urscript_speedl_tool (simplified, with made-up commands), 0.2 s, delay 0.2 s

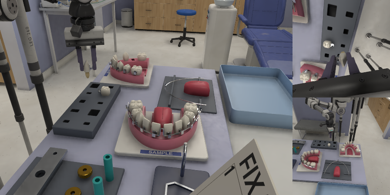R -185 288 709, 0 100 0, -97 0 -25, 28. Base. Camera 414, 0 49 87, 100 -1 0

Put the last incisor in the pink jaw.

speedl(in_tool([-0.071, -0.053, -0.023, 0.00, 0.01, -0.70]), a=5)
rq_move(207)
set_base([0.000, 0.000, 0.00])
